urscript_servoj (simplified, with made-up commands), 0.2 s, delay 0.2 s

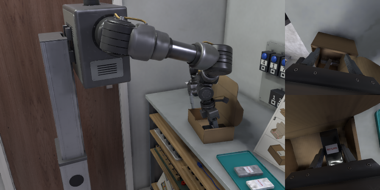R joints 75 9 -116 75 -56 -24 -11, 571 -120 49, 28 -7 -96, -22 -98 0, 55. L joints 68 4 -86 36 -66 13 16, 600 43 91, -10 -46 -88, 98 -22 0, 80. Torso joints 927. Base. Camera -162 -1043 707, 33 86 -39, 93 -37 -4
right: servoj([1.3023, 0.1516, -2.0302, 1.3016, -0.9747, -0.4187, -0.1847])
right: rq_move(129)
left: servoj([1.1847, 0.0719, -1.4989, 0.6243, -1.1435, 0.2212, 0.2770])
left: rq_move(70)
set_torso([0.927])
set_base([0.000, 0.000, 0.0000])

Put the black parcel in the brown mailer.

right: servoj([1.2484, 0.1312, -2.0514, 1.2152, -0.9112, -0.4161, -0.2430])
right: rq_move(103)
left: servoj([1.1828, 0.0533, -1.5190, 0.5825, -1.1376, 0.2412, 0.2617])
left: rq_move(69)
set_base([0.000, 0.000, -0.0001])
